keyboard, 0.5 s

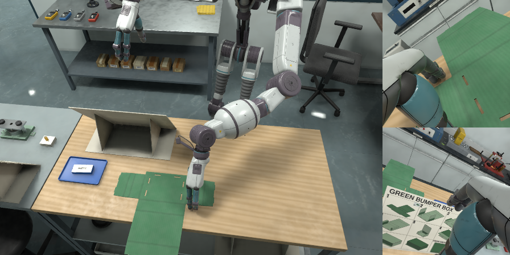R -248 597 946, 0 100 0, -42 0 -91, 119, tips 21 -13 152, 30 130 154, 6 130 155. L -13 1025 530, 0 100 -3, 13 3 99, 119, tips 21 14 152, 30 -130 154, 5 -131 154. Base. Camera 1042, -2 76 65, 100 3 0

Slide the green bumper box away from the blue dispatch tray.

L> r5 s1 x23 thumb 0 -15 1 index 0 11 0 middle 0 15 -1
